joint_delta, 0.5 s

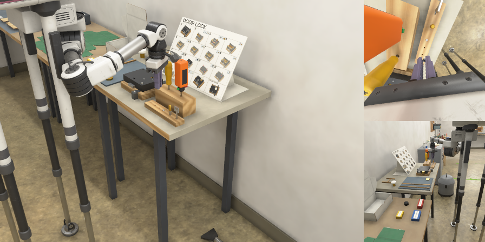R joints 117 86 -75 127 -84 105 70, 455 -307 1007, -1 0 -100, -86 -52 1, 8. Torso joints 675. Base. Camera -352 -1497 1691, 53 68 -51, 79 -62 0

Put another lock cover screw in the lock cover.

R411657517558646394470492 T497 B500500500
